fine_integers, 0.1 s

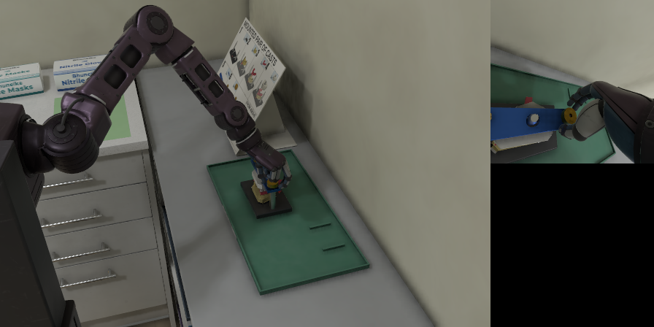R 236 -575 103, -1 0 -100, -44 -90 1, 34, tips 12 16 104, 20 63 105, 5 63 105, -8 34 51, -18 33 46. Base. Camera -825 -430 903, 82 -6 -57, -9 -100 -3
23596,-57471,10255,30553,-7117,-105,3396,1235,1642,10416,1991,6299,10489,528,6299,10471,-797,3371,5104,-1833,3336,4630,0,0,0

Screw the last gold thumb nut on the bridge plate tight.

23612,-57474,10246,31378,548,-4,3407,1245,1631,10419,1987,6324,10487,497,6272,10457,-797,3293,5316,-1782,3243,4790,-6,-2,0
